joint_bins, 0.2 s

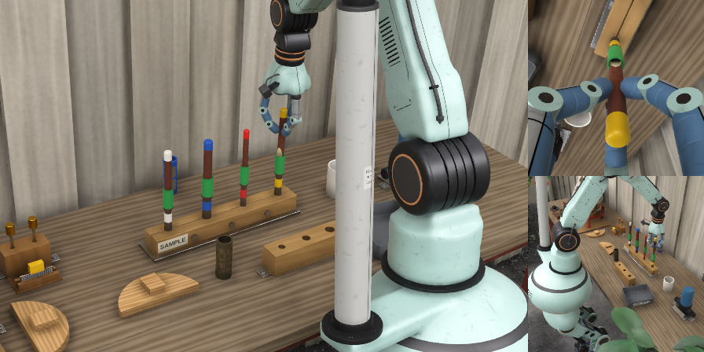R joints 8 22 105 3 44 -6, 461 -64 209, 1 2 -100, 100 -8 1, 9, tips 0 -12 146, 11 7 146, -11 6 146. Torso joints 270. Base. Camera -810 903 1046, 69 -51 -51, -56 -83 5

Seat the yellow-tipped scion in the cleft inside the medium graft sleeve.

128 130 128 128 126 128 0 128 128 128 128 128 128 128 128 128 128 128 128 128
